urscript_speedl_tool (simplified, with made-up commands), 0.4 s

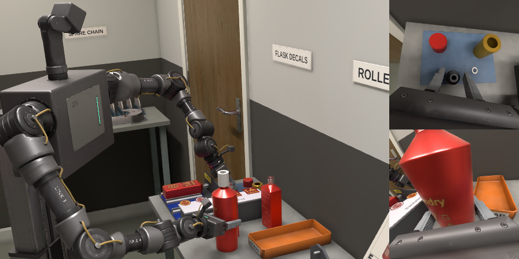R 61 760 1521, 70 20 68, 69 0 -72, 77. L 109 819 1950, 52 85 7, 13 0 -99, 44. Base. Camera 1738, -2 28 96, 100 7 0

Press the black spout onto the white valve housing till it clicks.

right: speedl(in_tool([0.000, 0.000, 0.000, 0.00, 0.00, 0.00]), a=5)
right: rq_move(93)
left: speedl(in_tool([-0.008, 0.001, 0.010, 0.01, 0.01, 0.00]), a=5)
left: rq_move(246)
set_base([0.000, 0.000, 0.000])
